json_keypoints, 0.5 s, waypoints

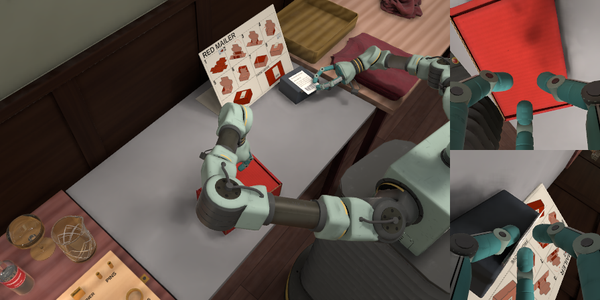R 621 -244 80, 31 89 -34, 11 32 94, 17, tips 0 -15 147, 15 9 146, -15 9 146. L 442 319 189, 1 0 -100, 97 25 1, 29, tips 0 23 146, 19 -11 146, -19 -11 146. Base. Camera -73 728 1185, 48 -35 -81, -59 -80 0
{"right": {"points": [584.0, -350.8, 121.0, 618.5, -250.3, 62.3, 622.8, -238.2, 97.5], "thumb": [0.0, -14.8, 146.5], "index": [15.0, 8.8, 146.3], "middle": [-15.5, 9.0, 146.2]}, "left": {"points": [441.8, 318.4, 308.6, 466.0, 324.7, 188.7, 418.9, 312.5, 188.5], "thumb": [0.0, 22.6, 146.3], "index": [19.0, -11.4, 146.2], "middle": [-19.1, -11.4, 146.1]}, "base": [0.0, 0.0, 0.000]}

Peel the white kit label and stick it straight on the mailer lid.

{"right": {"points": [584.0, -350.8, 121.0, 619.4, -247.6, 70.0, 621.8, -240.8, 89.8], "thumb": [0.0, -5.3, 146.6], "index": [7.7, 4.1, 146.4], "middle": [-8.2, 5.3, 146.3]}, "left": {"points": [441.8, 318.3, 308.6, 466.1, 324.7, 188.8, 418.9, 312.4, 188.5], "thumb": [0.0, 22.9, 146.4], "index": [19.3, -11.6, 146.3], "middle": [-19.3, -11.6, 146.2]}, "base": [0.0, -0.1, 0.000]}
